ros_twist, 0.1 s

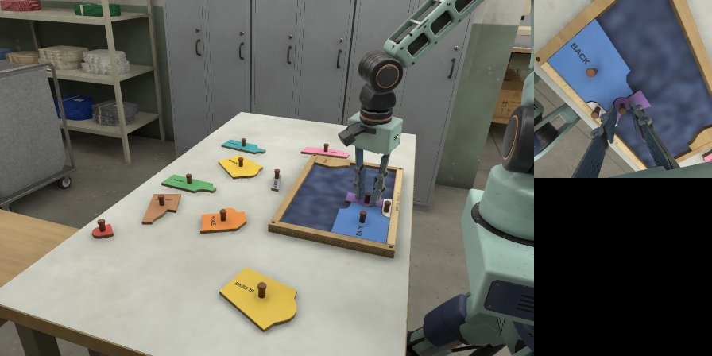R 294 -142 897, -4 -12 -99, 94 -34 0, 28. Base. Camera 249 699 1335, 29 -84 -45, -94 -34 2

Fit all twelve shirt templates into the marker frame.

twist: {linear: {x: 0.000, y: 0.000, z: 0.004}, angular: {x: 0.00, y: 0.00, z: 0.00}}
gripper: {position: 0.033}
cmd_vel: {linear: {x: 0.000, y: 0.000}, angular: {z: 0.00}}
